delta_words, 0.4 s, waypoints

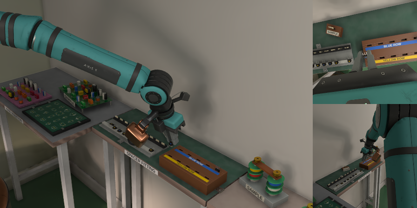R 58 679 1058, 24 94 23, 73 -1 -69, 14. Base. Camera 764, 0 46 89, 100 -1 0

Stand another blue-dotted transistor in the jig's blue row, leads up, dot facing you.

R right 62 down 3 near 52 tipaway 19 cw 2 tipright 18 close 4 B500500500
